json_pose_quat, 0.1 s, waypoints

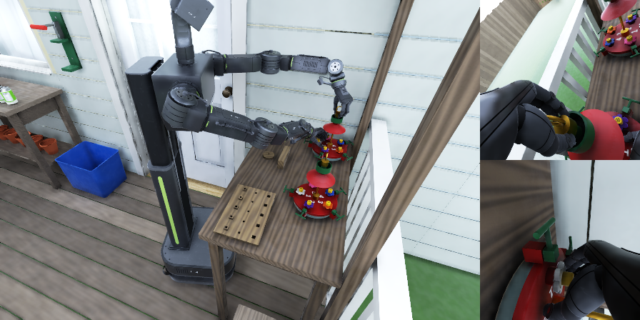R 652 154 49, 70 -12 -70, 23 97 6, 45, tips 8 12 104, 14 70 105, 3 69 105, -10 70 102, -23 71 92. L 692 140 226, 0 0 -100, -49 87 0, 19, tips 12 -22 104, 20 -54 105, 5 -54 105, -9 -36 47, -18 -35 43. Base. Camera 318 -921 774, -6 78 -62, 100 7 0
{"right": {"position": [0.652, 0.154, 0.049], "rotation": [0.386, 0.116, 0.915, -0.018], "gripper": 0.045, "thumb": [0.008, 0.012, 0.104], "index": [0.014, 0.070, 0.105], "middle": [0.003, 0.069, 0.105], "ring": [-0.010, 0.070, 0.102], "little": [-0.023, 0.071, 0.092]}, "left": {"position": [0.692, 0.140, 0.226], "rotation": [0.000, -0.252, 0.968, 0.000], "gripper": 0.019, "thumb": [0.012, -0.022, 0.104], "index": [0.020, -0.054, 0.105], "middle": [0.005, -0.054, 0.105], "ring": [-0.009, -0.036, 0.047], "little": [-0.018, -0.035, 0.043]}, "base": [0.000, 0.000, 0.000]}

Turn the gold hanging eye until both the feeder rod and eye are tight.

{"right": {"position": [0.652, 0.152, 0.042], "rotation": [0.382, 0.117, 0.917, -0.025], "gripper": 0.046, "thumb": [0.013, 0.011, 0.104], "index": [0.017, 0.069, 0.105], "little": [-0.023, 0.072, 0.091]}, "left": {"position": [0.693, 0.140, 0.226], "rotation": [-0.002, -0.596, 0.803, 0.003], "gripper": 0.025, "thumb": [0.013, -0.020, 0.105], "index": [0.020, -0.058, 0.105], "middle": [0.005, -0.058, 0.105], "ring": [-0.009, -0.035, 0.047], "little": [-0.018, -0.034, 0.043]}, "base": [0.000, 0.000, -0.001]}
